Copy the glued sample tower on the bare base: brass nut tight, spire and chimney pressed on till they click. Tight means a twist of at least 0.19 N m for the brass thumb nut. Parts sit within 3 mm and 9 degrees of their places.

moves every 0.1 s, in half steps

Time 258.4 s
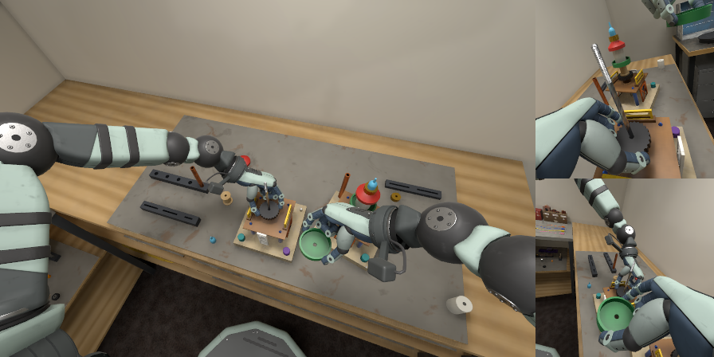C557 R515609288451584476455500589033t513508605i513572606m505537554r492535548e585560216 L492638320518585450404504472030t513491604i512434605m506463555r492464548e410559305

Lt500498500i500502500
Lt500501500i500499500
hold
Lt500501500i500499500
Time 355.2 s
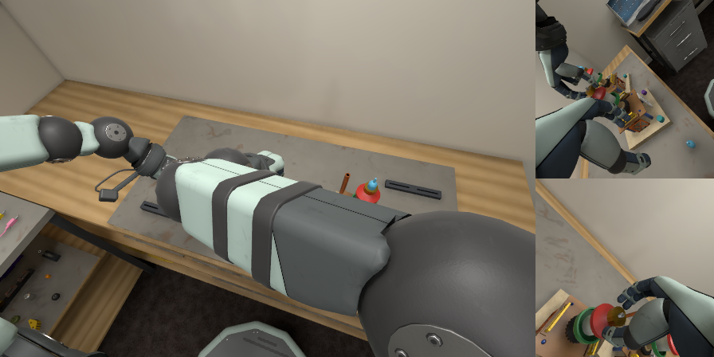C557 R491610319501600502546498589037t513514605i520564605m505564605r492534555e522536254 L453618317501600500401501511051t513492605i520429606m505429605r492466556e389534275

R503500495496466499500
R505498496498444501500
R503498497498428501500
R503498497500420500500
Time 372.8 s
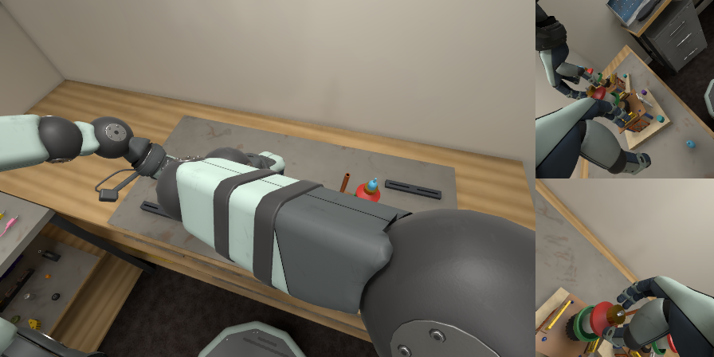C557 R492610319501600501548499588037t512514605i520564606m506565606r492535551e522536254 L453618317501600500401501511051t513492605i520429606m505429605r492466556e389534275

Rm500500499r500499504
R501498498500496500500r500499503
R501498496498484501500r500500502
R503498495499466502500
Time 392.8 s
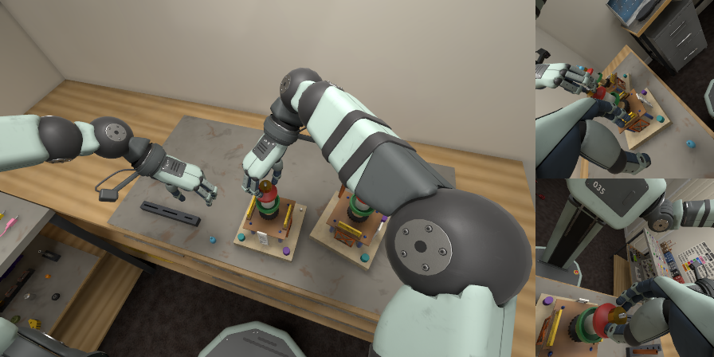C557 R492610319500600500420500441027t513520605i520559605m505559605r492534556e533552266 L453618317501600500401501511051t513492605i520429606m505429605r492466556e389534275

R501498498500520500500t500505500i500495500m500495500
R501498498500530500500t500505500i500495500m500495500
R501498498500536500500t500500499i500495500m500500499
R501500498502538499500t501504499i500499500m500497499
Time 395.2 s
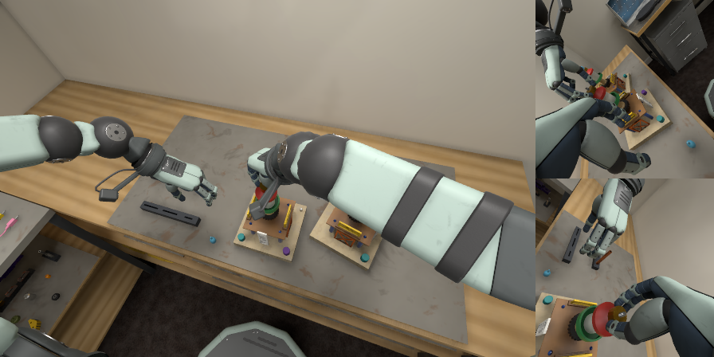C557 R491610319500600500443500582019t513523605i520554605m505556606r492536547e553544250 L453618317501600500401501511051t513492605i520429606m505429605r492466556e389534275

R502498499500538500500
R502498499500538500500t500509498
R501498498500538500500
R501498498502538499500
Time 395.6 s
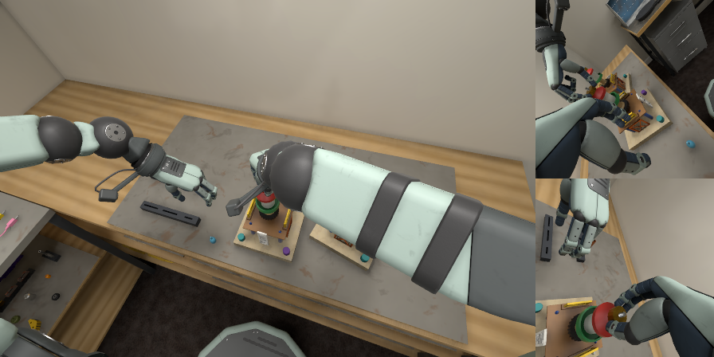C557 R491610319500600500468500595019t513523605i520554605m505556606r492536547e548540250 L453618317501600500401501511051t513492605i520429606m505429605r492466556e389534275

R502498499500538500500
R504498499500538500500
R504498499500540500500
R503498497500540500500
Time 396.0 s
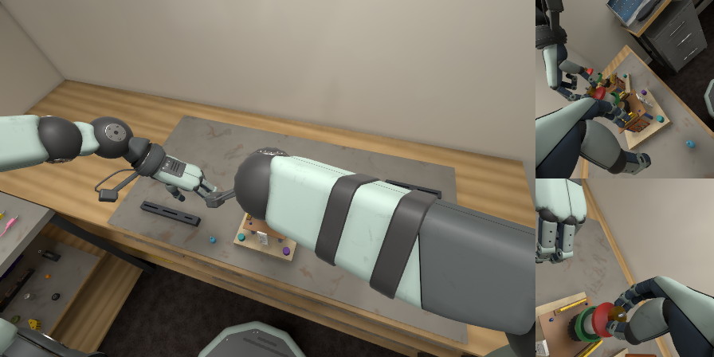C557 R491610319500600500495500600020t512523605i520554605m505556605r492536547e540537251 L453618317501600500401501511051t513492605i520429606m505429605r492466556e389534275

R501498498500538500500
R501500498500538500500t501509498m500495498
R503498497500538500500
R503498495499538498500e456502513
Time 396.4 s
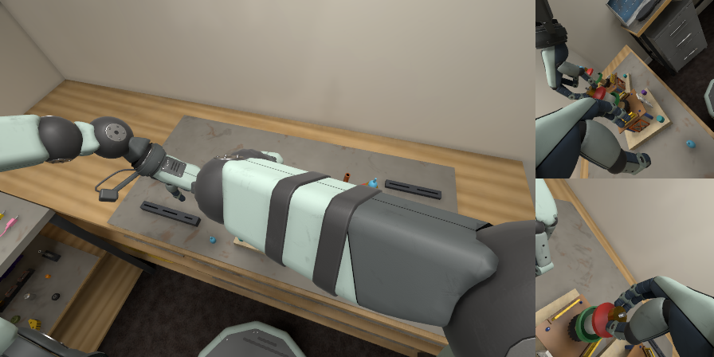C557 R491610319500600500523500597020t513523605i520554605m505556605r492536547e531536252 L453618317501600500401501511051t513492605i520429606m505429605r492466556e389534275

R501500496499538498500
R501498498500534500500
R503498495502526499500
R503498495502514499500
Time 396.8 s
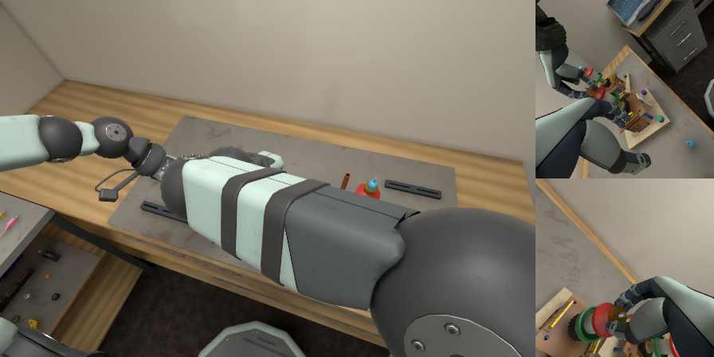C557 R491610319500600500545500589019t513523605i520554605m505556605r492536547e523536254 L453619317501600500401501511051t513492605i520429606m505429605r492466556e389534275

hold
Rt500509498m500494498
R503498497500500500500t500508498
Rt500509498
Rt500508498m500495498
Rt500503500i500499500m500498500
Rt500499500i500501500m500501500
R501498496
Rt500499500i500501500m500501500
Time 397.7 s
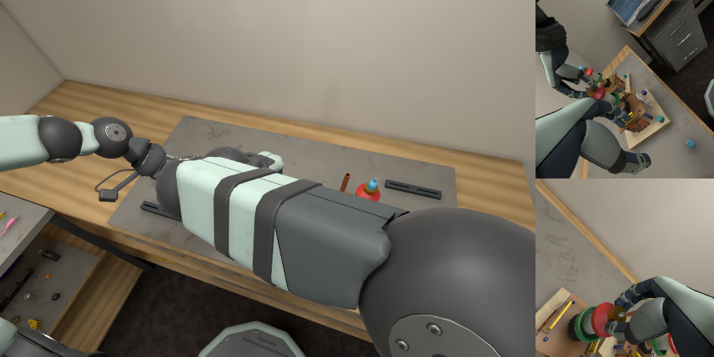C557 R491610319500600500547500588023t513521605i520556605m506558606r492536547e522536254 L453618317501600500401501511051t513492605i520429606m505429605r492466556e389534275

Ri500501500m500501500
Rt500497500i500503500m500503500
Rt500494500i500508500m500506500r500499502
Rt500494500m500506500r500499504
Rr500499504
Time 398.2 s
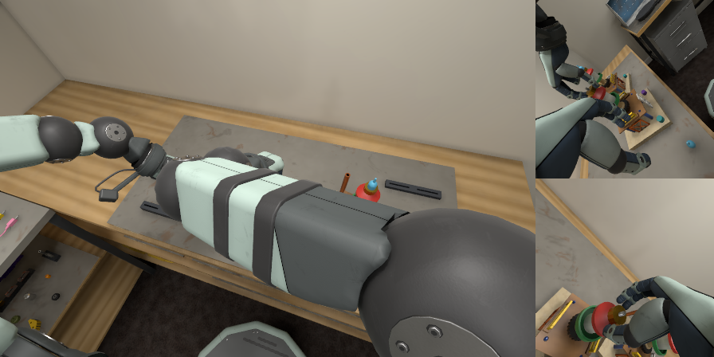C557 R491610319500600500547500588035t513516605i520563605m506564606r492535550e522536254 L453618317501600500401501511051t513492605i520429606m505429605r492466556e389534275

Rr500499505
Rr500499504
Rr500499504
Rr500500502
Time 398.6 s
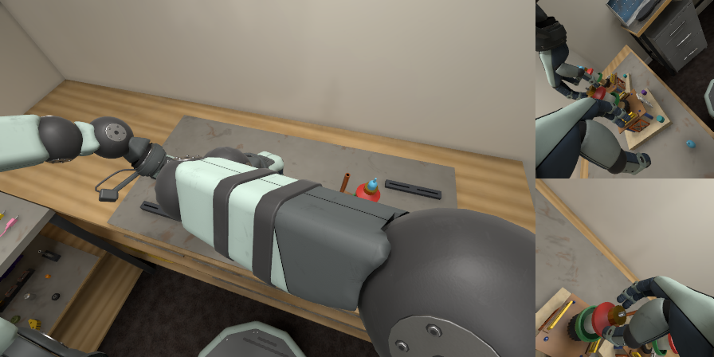C557 R491610319500600500547500588037t513515605i520564605m506565606r492534555e522536254 L453618317501600500401501511051t513492605i520429606m505429605r492466556e389534275

R501498498500498500500
R503498497500484500500
R505498496500468500500
R505500496500444500500
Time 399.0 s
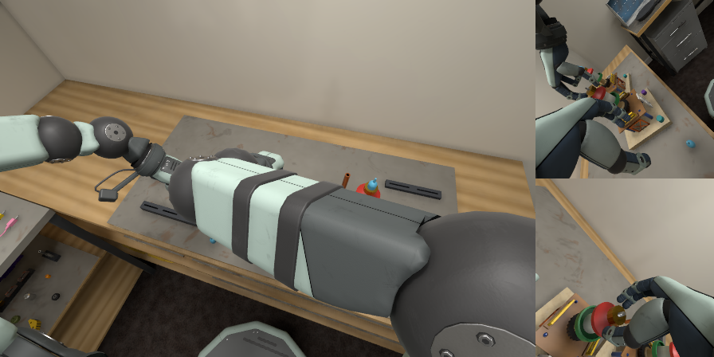C557 R491610319501600500532500595037t513515605i520564605m506565606r492534555e526536253 L453618317501600500401501511051t513492605i520429606m505429605r492466556e389534275

R503500497500428500500
R503498497501420502500
R501498498499416502500
R501500498500416500500e582534497
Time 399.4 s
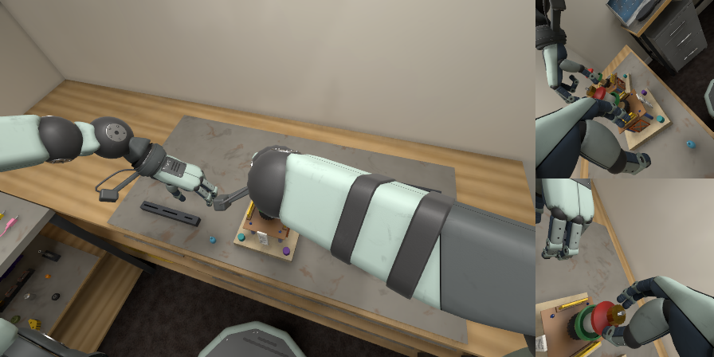C557 R492610319500600500475500597037t513515605i520564605m506565606r492534555e543538250 L453618317501600500401501511051t513492605i520429606m505429605r492466556e389534275

R501498498500416500500e567538502
R501498498500416500500
R501498496500416500500
R501500496500416500500
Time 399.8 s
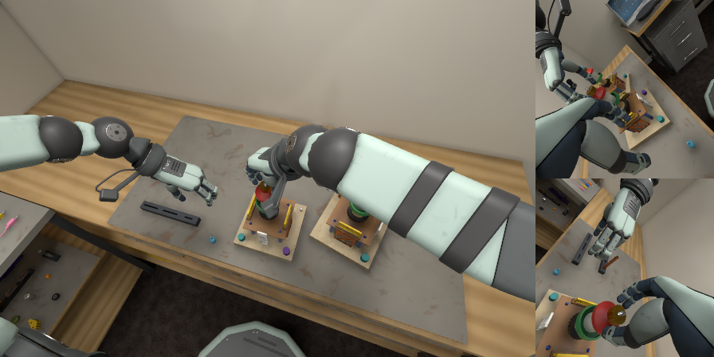C557 R492610319500600500424500565037t513515605i520564605m506565606r492534555e554545251 L453618317501600500401501511051t513492605i520429606m505429605r492466556e389534275

R501500498501416502500
R499500498501416502500
R498498499500416500500
R498498499500416500500
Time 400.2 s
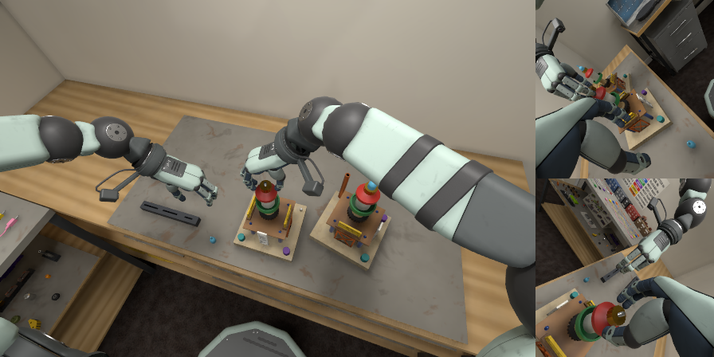C557 R492610319500600500401500510037t513515605i520564605m506565606r492534555e551548256 L453618317501600500401501511051t513492605i520429606m505429605r492466556e389534275

R499500496500416500500
R501500496500416500500
R503498497500422500500
R503498495500436500500
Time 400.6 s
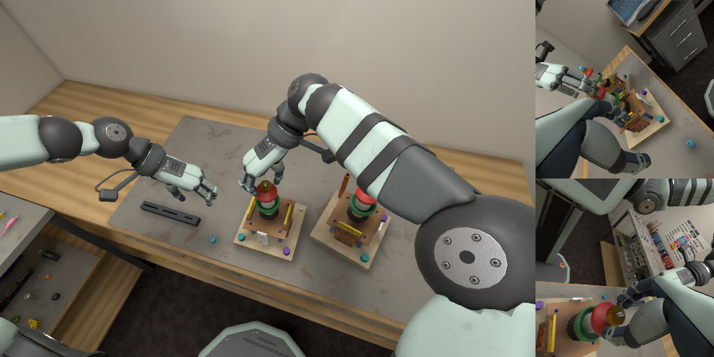C557 R492610319500600500411500454037t513515605i520564605m506565606r492534555e538551264 L453618317501600500401501511051t513492605i520429606m505429605r492466556e389534275

R503500495500454500500
R505500495500476500500
hold
R503498495500498500500
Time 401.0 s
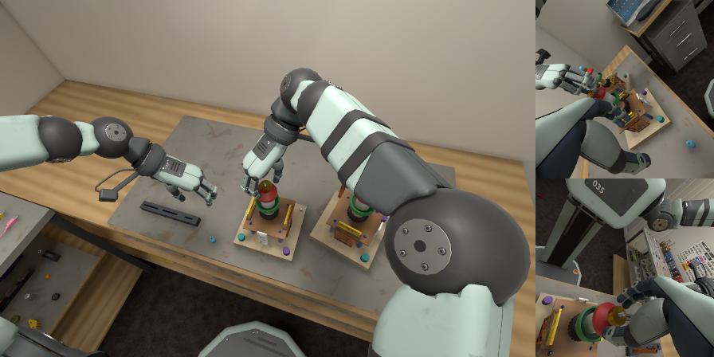C557 R492610319499600500419500441037t513515605i520564605m506565606r492534555e533552266 L453618317501600500401501511051t513492605i520429606m505429605r492466556e389534275

hold
hold
Rt500503500i500498500m499497500
Rt500506500i500494500m499494500
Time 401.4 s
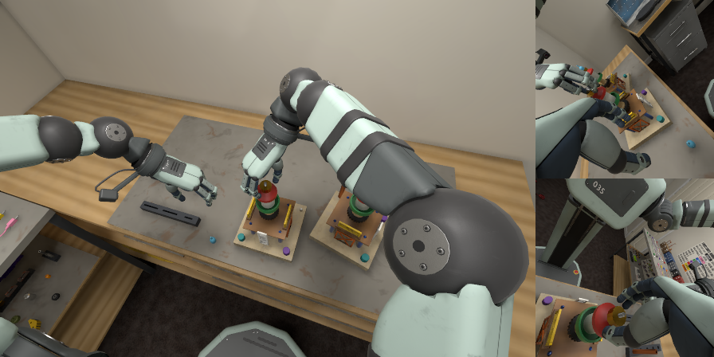C557 R492610319500600500420500440035t513516605i520563605m505563606r492534555e533552266 L453618317501600500401501511051t513492605i520429606m505429605r492466556e389534275

Rt500506500
Rt500506500i500494500m500494500
Rt500506500i500494500m500494500
Rt500506500i500494500m500494500
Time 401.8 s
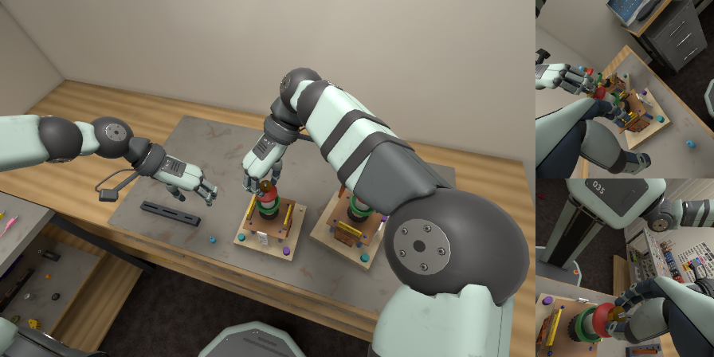C557 R492610319500600500420500440021t513522605i520555606m505556606r492534555e533552266 L453618317501600500401501511051t513492605i520429606m505429605r492466556e389534275

Rt500501499i500494500m500498499
Rt500504499i499499500m500497499
Rt500509498i499498499m500495498
R501500498t501514497i499496498m500494498r500500498
R501500498500502500500t501515496i499494498m500493497
R499500498500510500500r500500497
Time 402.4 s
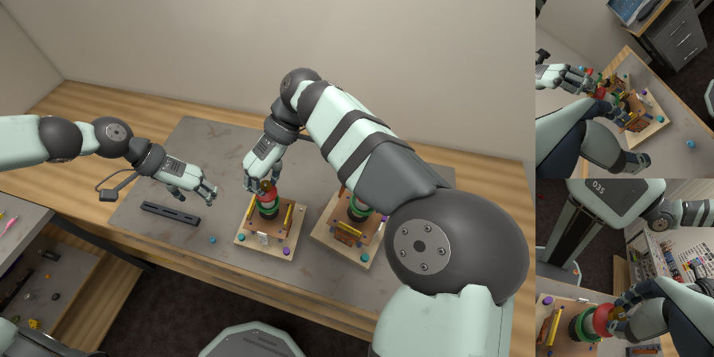C557 R492610319500600500419500441019t513523605i520554605m505556606r492534554e533552266 L453618317501600500401501511051t513492605i520429606m505429605r492466556e389534275

R499500498500520500500m500492497
R499498496502530499500r500500498
R499498496502536499500r500500498
R499500496500538500500
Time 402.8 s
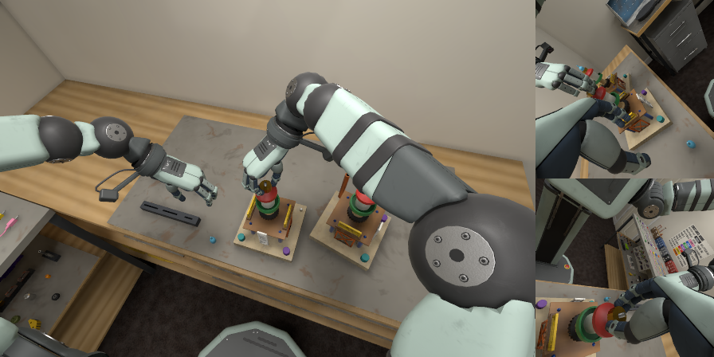C557 R492610319500600500409500457019t513523605i520553605m506555606r492534551e538550264 L453618317501600500401501511051t513492605i520429606m505429605r492466556e389534275

R499500498500540500500r500500498
R499500498500540500500
R499500498500538500500m499493498r500500498e534504488
R499500498500538500500
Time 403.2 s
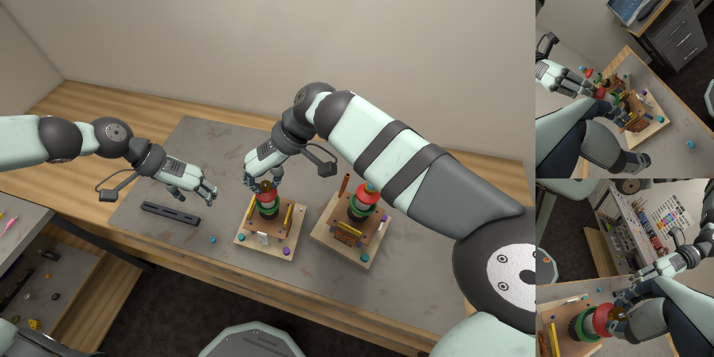C557 R492610319500600500401500485019t513523605i520553605m506555606r492534549e545549260 L453618317501600500401501511051t513492605i520429606m505429605r492466556e389534275

R499500498500538500500
R499498498500538500500r500501499
R499498498501538502500
R499498498501538502500
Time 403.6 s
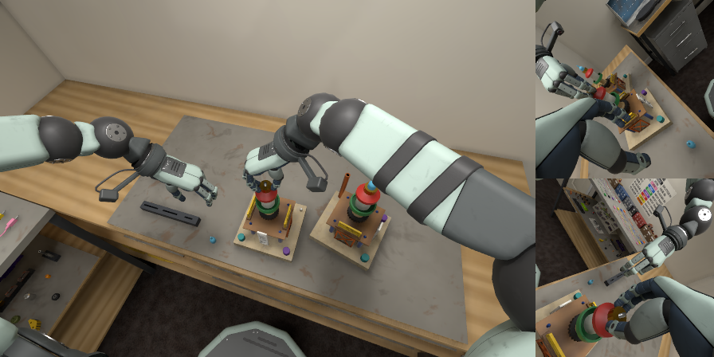C557 R492610319500600500401500512019t513523605i520553605m505555606r492535548e551549257 L453618317501600500401501511051t513492605i520429606m505429605r492466556e389534275

R498498499500538500500
R498498499500538500500r500501499
R499498498502538499500
R499498498502538499500
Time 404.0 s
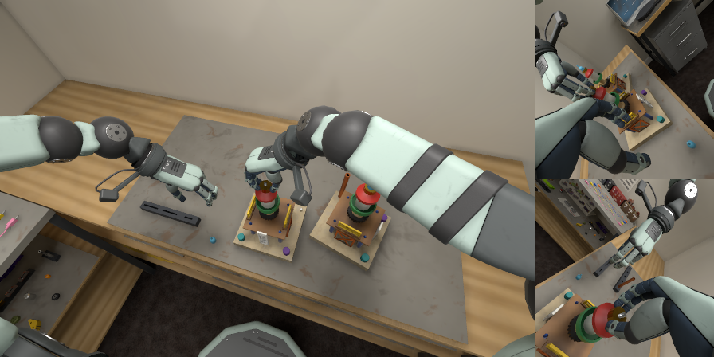C557 R492610319500600500408500539019t513523605i520553605m505555606r492536547e554548254 L453618317501600500401501511051t513492605i520429606m505429605r492466556e389534275

R499498498500538500500
R499498498500538500500
R499500498500540500500
R499500498500538500500
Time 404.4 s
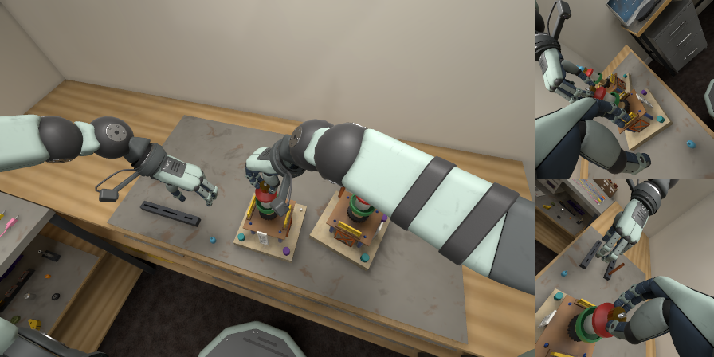C557 R491610319500600500420500560019t513523605i520553605m505555606r492536547e555546251 L453618317501600500401501511051t513492605i520429606m505429605r492466556e389534275

R499498498500538500500
R499500498500538500500e492494500
R499500498500538500500
R500500500500538500500
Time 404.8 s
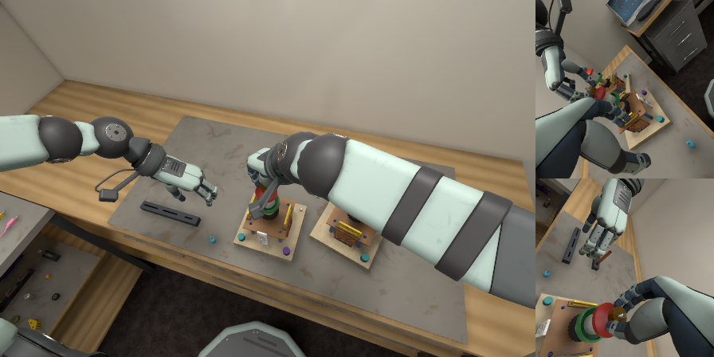C557 R491610319500600500443500582019t513523605i520553605m505555606r492536547e553544251 L453618317501600500401501511051t513492605i520429606m505429605r492466556e389534275

R501500498500538500500
R501500498500538500500
R501500498499538498500
R501498498499540498500
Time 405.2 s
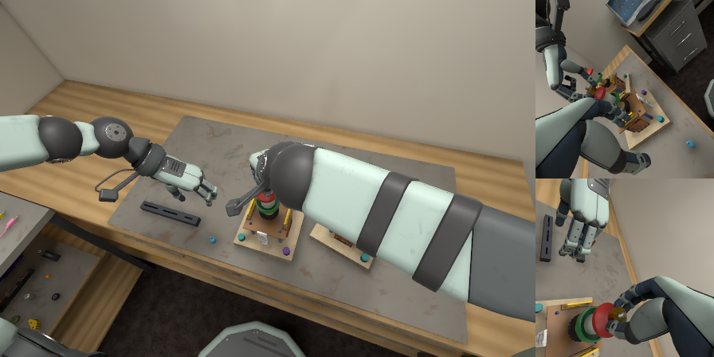C557 R491610319500600500468500595019t512523605i520553605m505555606r492536547e548541251 L453618317501600500401501511051t513492605i520429606m505429605r492466556e389534275

R499498498500538500500
R499498498502538499500
R499498498502538499500
R499498498500538500500
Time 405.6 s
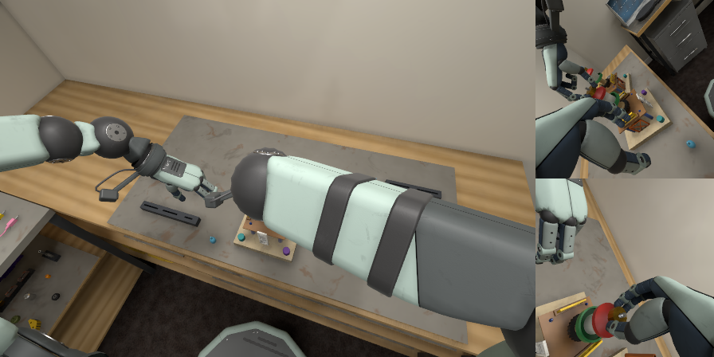C557 R491610319500600500495500600019t512523605i520553605m505556606r492536547e540538252 L453618317501600500401501511051t513492605i520429606m505429605r492466556e389534275

R499500498500538500500e460498513
R501500498500538500500
R501500498500538500500
R501500498500538500500
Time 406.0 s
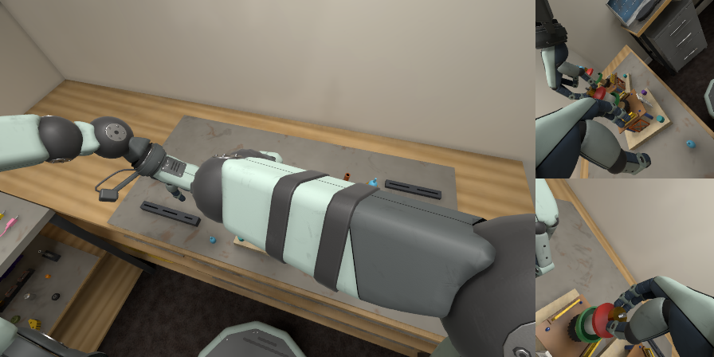C557 R491610319500600500523500597019t512523605i520553605m505556606r492536547e531537254 L453618317501600500401501511051t513492605i520429606m505429605r492466556e389534275

R501500498500538500500
R501500498500534500500e453498503
R501500498500526500500e457494496
R501498498500516500500e472496496
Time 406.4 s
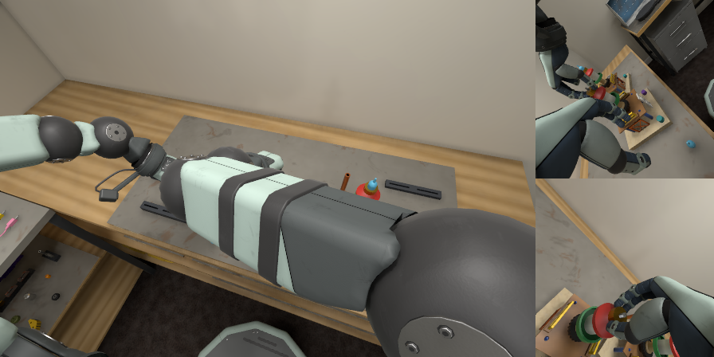C557 R491610319500600500545500589019t512523605i520553605m505556606r492536547e522536254 L453619317501600500401501511051t513492605i520429606m505429605r492466556e389534275

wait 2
Rt501510498i500497499m500494498
Rt500504499i500499499m500498499
Rt500499500i500501500m500501500
R501500498
Rt500499500i500501500m500501500
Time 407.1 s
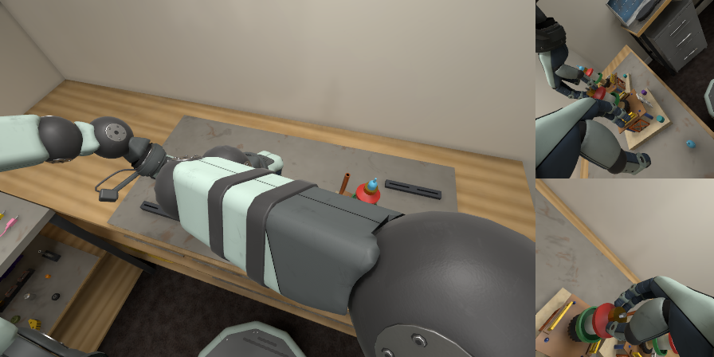C557 R491610319500600500548500588022t512521605i520554605m505557606r492536547e520536254 L453618317501600500401501511051t513492605i520429606m505429605r492466556e389534275

Rt500499500i500501500m500501500
Rt500497500i500503500m500503500
Rt501494499i500507500m500506499r500499502
Rt501493499i500509500m500506499r500499504
Rt501495500r500499504
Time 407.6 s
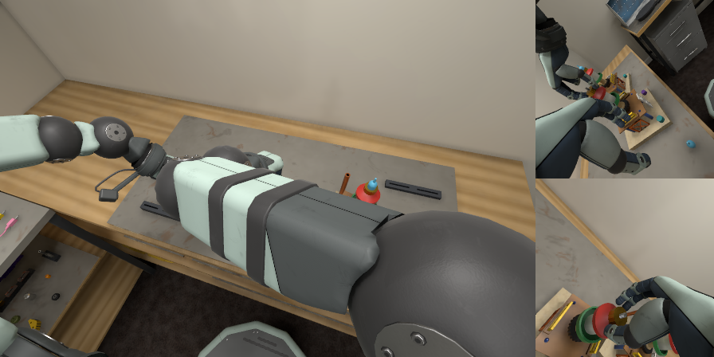C557 R491611319500600500548500588032t512516604i520561605m505563605r492535549e520536254 L453618317501600500401501511051t513492605i520429606m505429605r492466556e389534275

Rt500498500r500499505
Rr500499504
R501498498500498500500r500499504
R503498495500484500500
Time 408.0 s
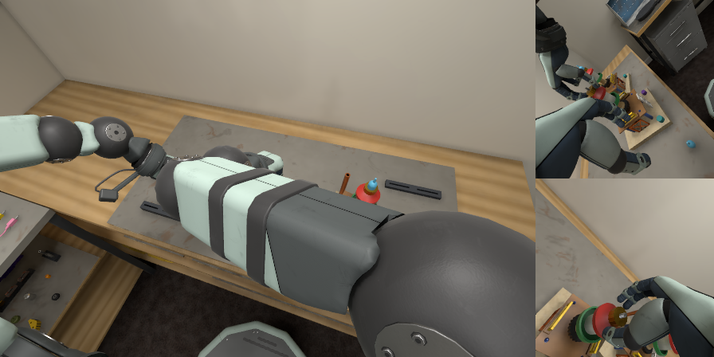C557 R491610319500600500547500588037t512514604i520564605m505564605r492534554e521536254 L453618317501600500401501511051t513492605i520429606m505429605r492466556e389534275

R505498495500466500500
R505498495500444500500
R505500495500428500500
R503500495501418502500
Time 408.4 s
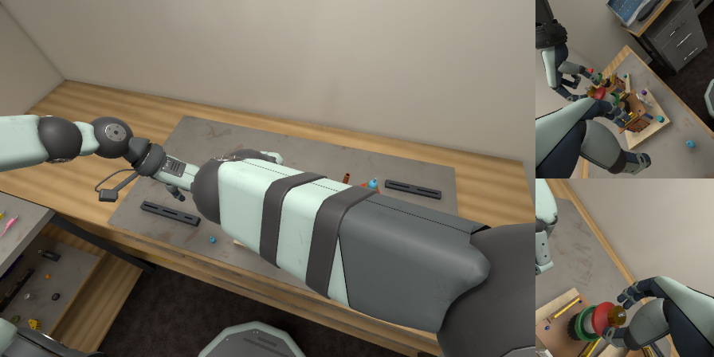C557 R491610319501600500512500599037t512514604i520564605m505564605r492533555e533535251 L453618317501600500401501511051t513492605i520429606m505429605r492466556e389534275

R501500498501416502500
R501498498501416502500
R499498496500418500500
R501498498500418500500e552536508
